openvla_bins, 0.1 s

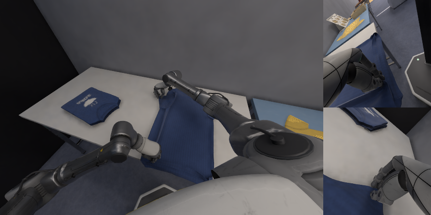R -18 -89 916, 0 67 74, -94 -25 22, 10, tips 16 36 134, 24 60 135, 6 64 136, -11 61 131. L -45 258 560, 0 67 75, -99 -10 9, 0, tips 18 -45 134, 27 -54 136, 8 -50 135, -11 -52 132. Base. Head -22 48. Camera 642, 0 -67 -75

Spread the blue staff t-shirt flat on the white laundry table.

128 129 129 128 128 128 4 128 129 128 128 127 128 128 127 128 128 127 128 128 128 128 128 128 128 0 128 128 128 128 128 128 128 128 128 128 128 128 128 128 128 128 128
